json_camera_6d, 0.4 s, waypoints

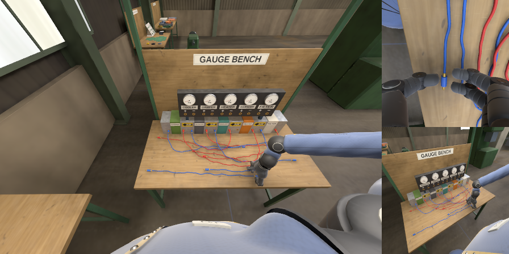R 439 330 867, 13 61 78, 7 -79 61, 23, tips 0 -23 158, 15 22 160, -15 22 160. Base. Camera 882, -1 -68 -73
{"arm": {"position": [0.439, 0.330, 0.867], "rotation": [-0.989, 0.028, 0.145, 0.067, -0.791, 0.608], "gripper": 0.023, "thumb": [0.000, -0.023, 0.158], "index": [0.015, 0.022, 0.160], "middle": [-0.015, 0.022, 0.160]}, "base": [0.000, 0.000, 0.000]}

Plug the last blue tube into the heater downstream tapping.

{"arm": {"position": [0.439, 0.341, 0.879], "rotation": [-0.989, 0.018, 0.149, 0.075, -0.802, 0.593], "gripper": 0.017, "thumb": [0.000, -0.021, 0.158], "index": [0.015, 0.018, 0.160], "middle": [-0.015, 0.019, 0.160]}, "base": [0.000, 0.000, 0.000]}
